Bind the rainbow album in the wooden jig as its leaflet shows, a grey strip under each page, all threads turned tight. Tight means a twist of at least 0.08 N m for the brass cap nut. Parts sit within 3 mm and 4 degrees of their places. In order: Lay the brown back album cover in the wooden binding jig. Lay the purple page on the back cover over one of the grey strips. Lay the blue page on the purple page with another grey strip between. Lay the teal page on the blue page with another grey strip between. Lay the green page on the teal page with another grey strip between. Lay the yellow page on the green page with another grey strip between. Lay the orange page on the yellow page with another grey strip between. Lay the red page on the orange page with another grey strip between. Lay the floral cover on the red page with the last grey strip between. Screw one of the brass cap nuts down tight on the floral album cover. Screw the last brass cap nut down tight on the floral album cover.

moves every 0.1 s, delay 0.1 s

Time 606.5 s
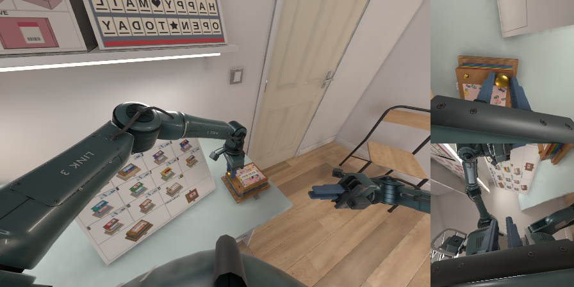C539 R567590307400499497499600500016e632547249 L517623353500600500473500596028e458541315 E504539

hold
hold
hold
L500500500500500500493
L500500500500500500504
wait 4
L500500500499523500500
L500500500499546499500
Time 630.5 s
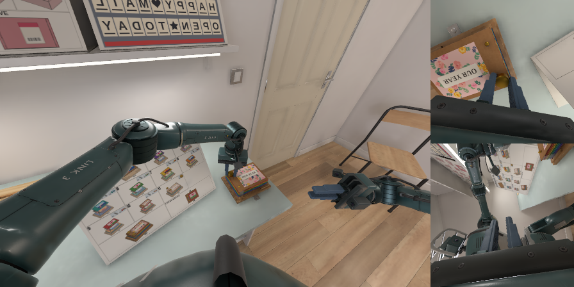C539 R567590307400499497499600500016e632547249 L517624353500600500401500516029e455550315 E504539

hold
L500498500
L500495500e501493501
L499489499500499500500
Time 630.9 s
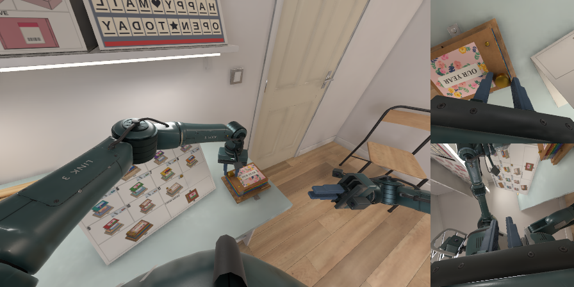C539 R567590307400499497499600500016e632547249 L517624353500600500401500516036e455549315 E504539

L497482496500498500500
L491475491500494500500
L484471484500488501500
L478469478500484501500
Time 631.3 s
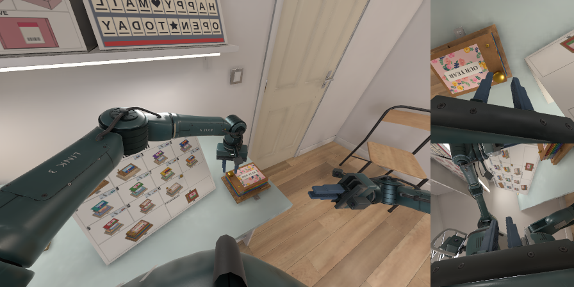C539 R567590307400499497499600500016e632547249 L513613349500600500400500506036e448541316 E504539

L475467474500481500500
L473468471500480500500
L471471469499480501500
L470475468499480501500
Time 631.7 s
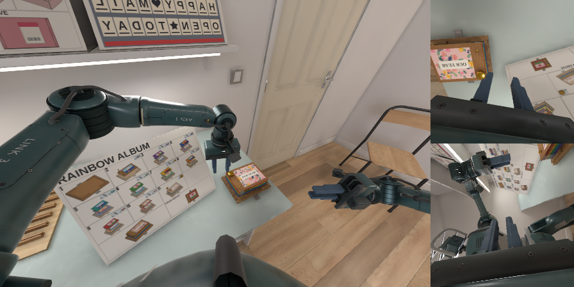C539 R567590307400498497498600500016e632547249 L502600337500600501402501478036e432530315 E504539

L468478467499480501500
L467481466500480501500
L467484465500480501500
L467485464499481501500
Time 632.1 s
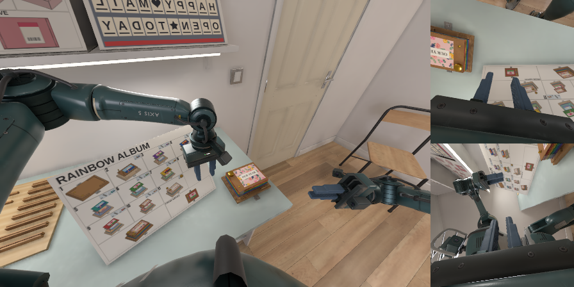C539 R567590307400499497498600500016e632547249 L491593325500600501411501454036e419525311 E504539

L466485464499481501500
L469486468500482500500e468487479
L475489474500485500500
L484493482499490501500
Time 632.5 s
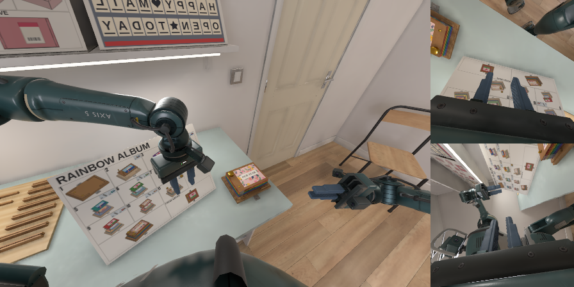C539 R567590307400499497499600500016e632547249 L477587311501600501426501433036e405520303 E504539

R501501500 L492496491499494501500
L497498497
hold
hold
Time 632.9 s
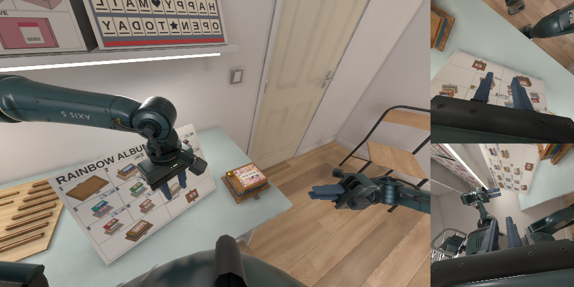C539 R567590307400499497499600500016e632547249 L474585307500600500432500427036e400518300 E504539

hold
B500501500
B499504501
B497508503
B496512505
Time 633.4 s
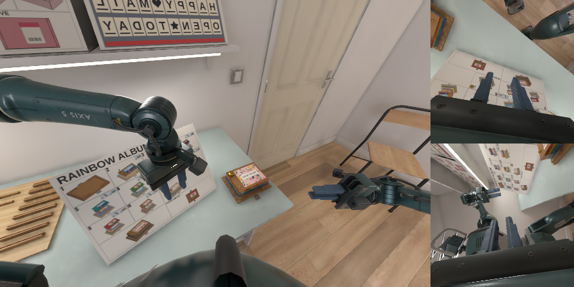C539 R567590307400498497498600500016e632547249 L474585307500600500431500427036e400518300 E504539

B495516506
B494519507
B492523508
B491526509
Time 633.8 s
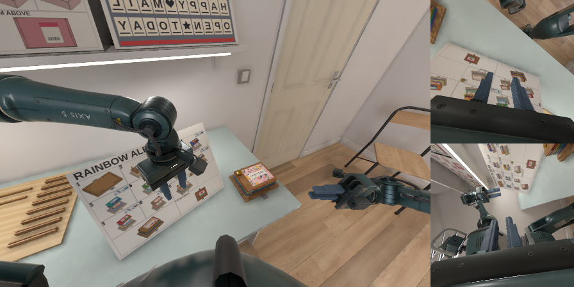C539 R567590307400498497498600500016e632547249 L474585307500600500431500427036e400518300 E504539

B490529511
B489531512
B488534512
B488536513
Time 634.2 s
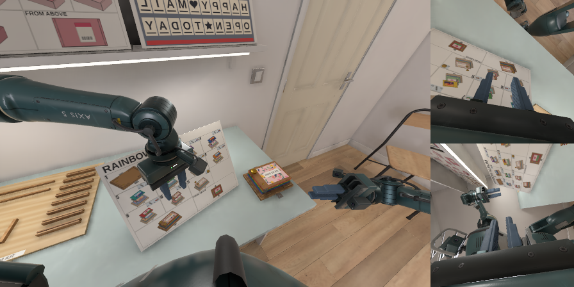C539 R567590307400498497498600500016e634547249 L474585307500600500431500427036e402518301 E504539

B488537514
B487538514
R500500500 B486539514
B486539514
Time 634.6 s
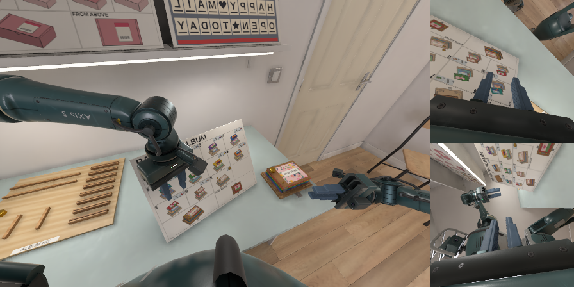C539 R567590307400498497498600500016e632547249 L474585307500600500431500427036e400518300 E504539

B487539515
B487538514
B487537514
B488535513
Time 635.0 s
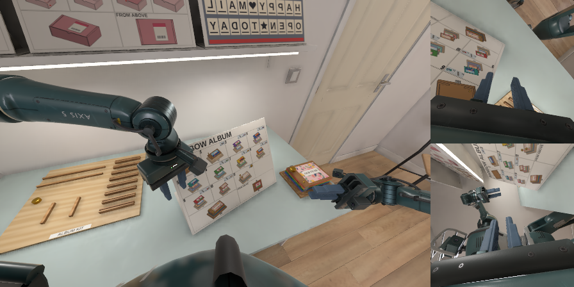C539 R567590307400499497499600500016e632547249 L474585307500600500431500427036e400518300 E504539

B489534513
B490532511
B490529511
B491526510
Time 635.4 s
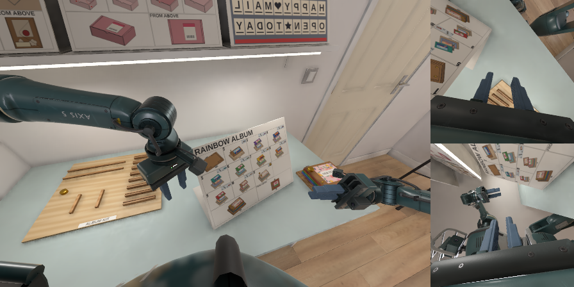C539 R567590307400499497499600500016e632547249 L474585307500600500431500427036e400518300 E504539

B492523508
B493519507
B495515506
B496512505
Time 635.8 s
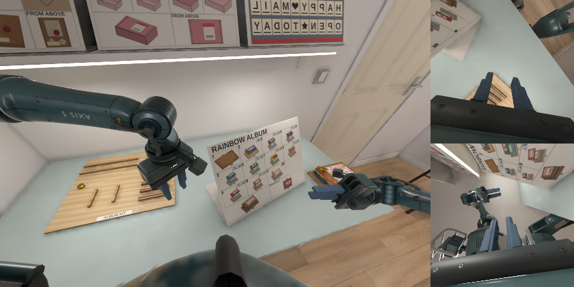C539 R567590307400499497499600500016e632547249 L474585307500600500431500427036e400518300 E504539

B498508503
B499504501
hold
hold
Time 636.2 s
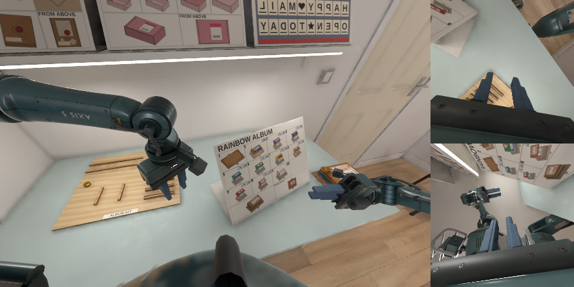C539 R567590307400499497499600500016e632547249 L474585307500600500431500427036e400518300 E504539

hold
hold
L495502501500497500500
L490504503500492500500
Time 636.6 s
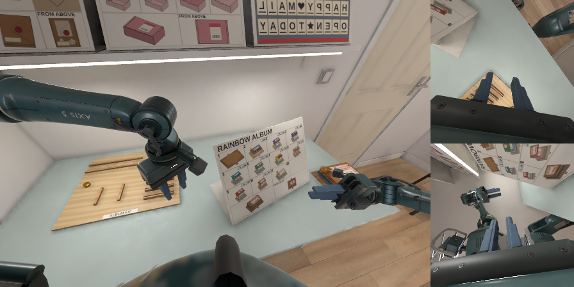C539 R567590307400499497499600500016e632547249 L474585307500600500432500427036e400518300 E504539

L482506506500487500500
L476508508500483500500
L473510509500481500500
L473510509500480501500
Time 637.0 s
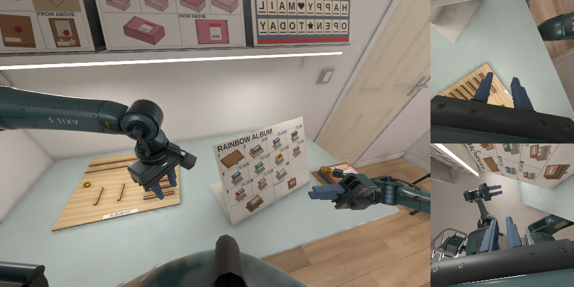C539 R567590307400499497499600500016e632547249 L464589310500600500451500413036e391522294 E504539

L473509509500480501500
L473509509500481501500
L473510509501481500500
L473510510501480500500e484507482
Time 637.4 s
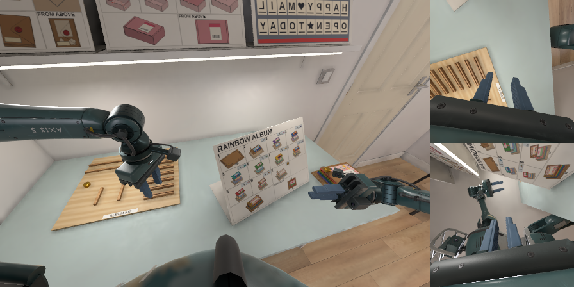C539 R567590307400499497499600500016e632547249 L452593314500600500478500402036e383526287 E504539

L473509510500480500500e487504483
L474509509500481501500e487507484
L474509509500481501500e487509484
L473510509500480500500e489508484
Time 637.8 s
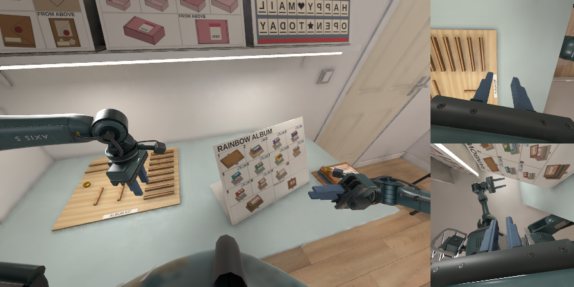C539 R567590307400499497499600500016e632547249 L441597318500600500507500400036e377529279 E504539

L473510510500480500500
L473509509500481501500
L473509509500480501500
L473510509500480501500
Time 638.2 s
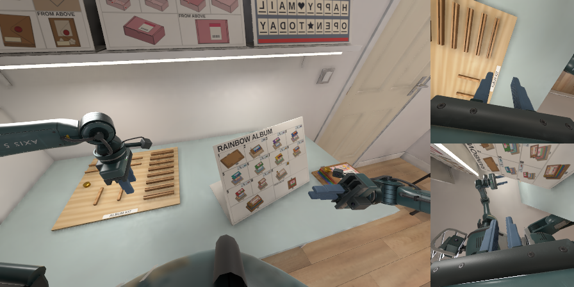C539 R567590307400499497499600500016e632547249 L429601322500600500536500407036e373532273 E504539

L473510509501481500500
L473509509501481500500
L473509510500480501500
L473510510500480501500
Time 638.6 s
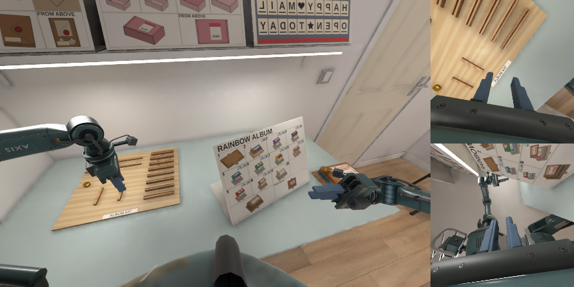C539 R567590307400499497499600500016e632547249 L417605327500600500562500421036e371535269 E504539

L474510510500481500500
L473509509500481500500
L473509509500480501500
L473510510500480501500
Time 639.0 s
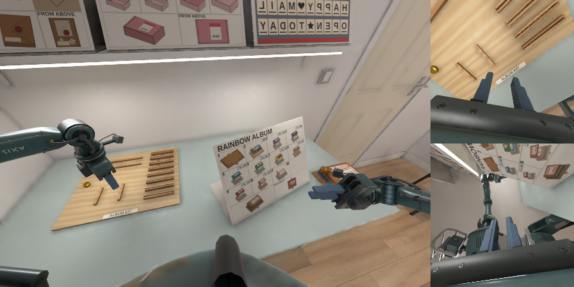C539 R567590307400499497499600500016e632547249 L405609330500600500582500442036e370537266 E504539

L473510510500481501500
L473509509500481500500e500499499
L473509509501480500500
L473509510501480501500
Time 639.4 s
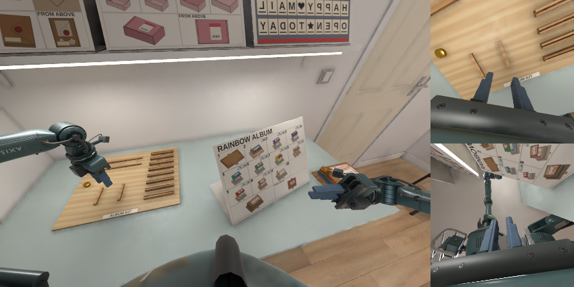C539 R567590307400499497499600500016e632547249 L394613335500600500595500468036e370538266 E504539

L473510509500481501500
L473509510500481500500
L473510510500480500500
L474510510500480501500
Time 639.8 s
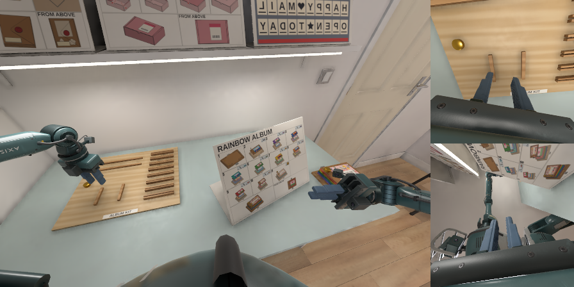C539 R567590307400499497499600500016e632547249 L382617339500600500600500497036e371539268 E504539

L474510509500481501500
L473509510500481501500
L472509510500480500500
L473509510500480500500
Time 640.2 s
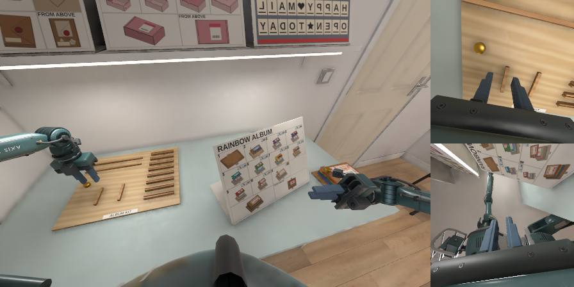C539 R567590307400499497499600500016e632547249 L372621342500600500598500522036e372540271 E504539

L473510509500481501500
L474509509500482501500
L478508508500484501500
L483506506501488501500
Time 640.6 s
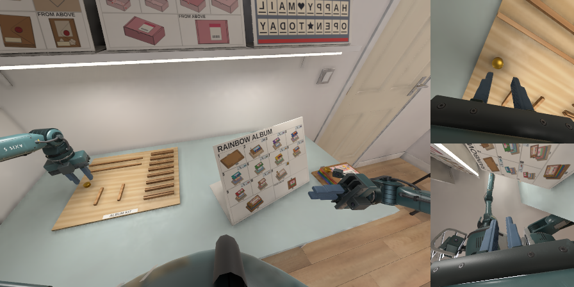C539 R567590307400499497499600500016e632547249 L360625346500600500588500548036e375542277 E504539

L490503504501493501500
L495501502500497500500
L499501501500499500500
hold
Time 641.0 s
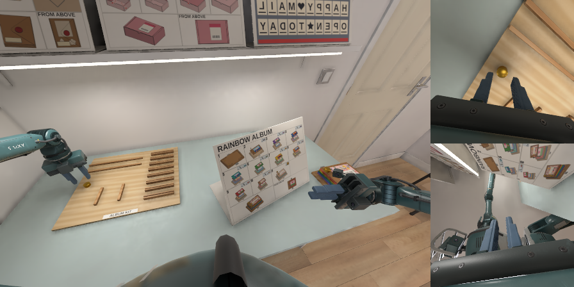C539 R567590307400499497499600500016e632547249 L357626347500600500583500556036e377544280 E504539

hold
hold
L500503499
L500507499
L500513499e503503507
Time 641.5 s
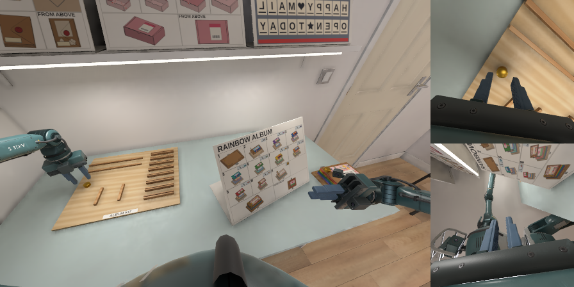C539 R567590307400499497499600500016e632547249 L357627347500600500583500556036e377545280 E504539

L500516500
L500515500
L500513500
L500509500
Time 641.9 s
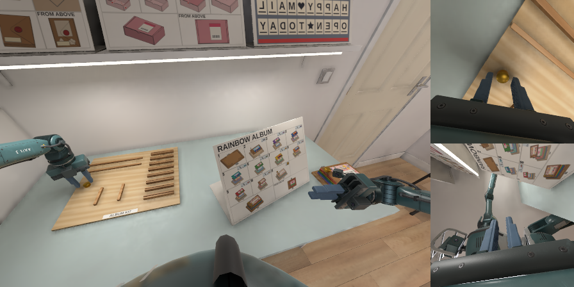C539 R567590307400499497499600500016e632547249 L357633347500600500583500556036e379547283 E504539

L500505500
hold
hold
L500500500500500500482
hold
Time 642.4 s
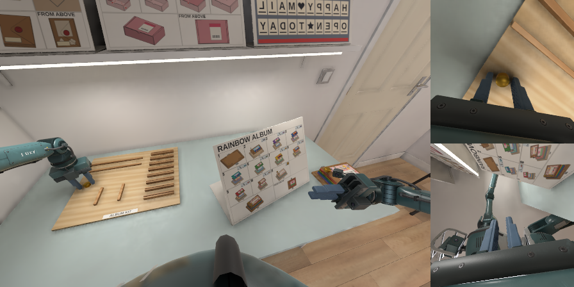C539 R567590307400499497499600500016e632547249 L357635347500600500583500556036e379547283 E504539

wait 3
L500500500500500500492
hold
hold
L500497500
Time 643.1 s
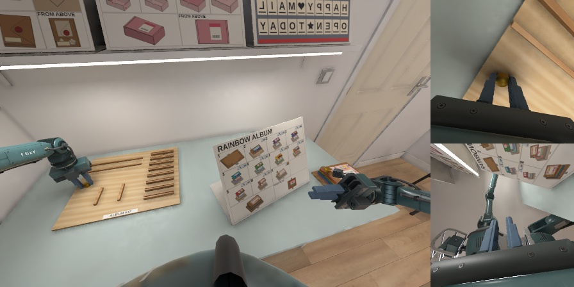C539 R567590307400499497499600500016e632547249 L357635347500600500583500556024e379547283 E504539

L501492500
L505486498500499500500
L512481495500498500500
L526477491499496500500
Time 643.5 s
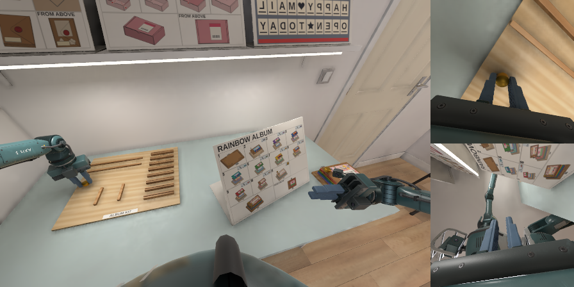C539 R567590307400499497499600500016e632547249 L359630346500600501582500557024e376544279 E504539

L538475487499494500500
L545475485499492500500
L548475484499492500500
L548474484500492500500
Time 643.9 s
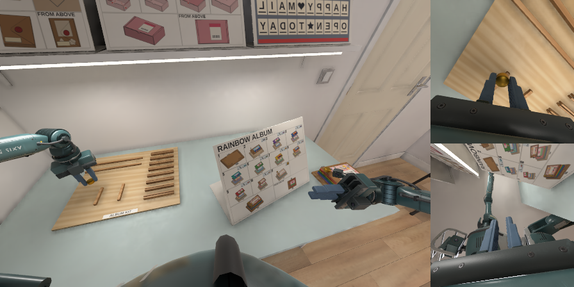C539 R567590307400499497499600500016e632547249 L374621341500600500576500565024e372539272 E504539

L548474484500492500500
L548474484499492500500
L548474484499492500500
L548475484499492500500
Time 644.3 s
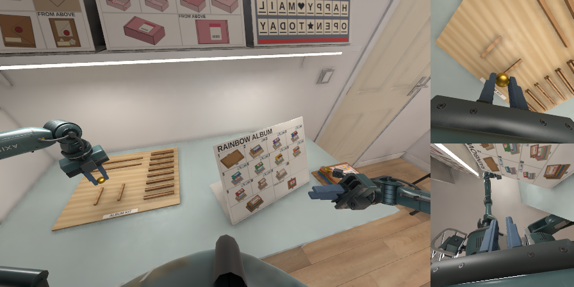C539 R567590307400499497499600500016e632547249 L395610335499600501568500573024e370537266 E504539

L548475484499492500500
L548475488499492500500
L548475492499492500500
L549474497499492500500
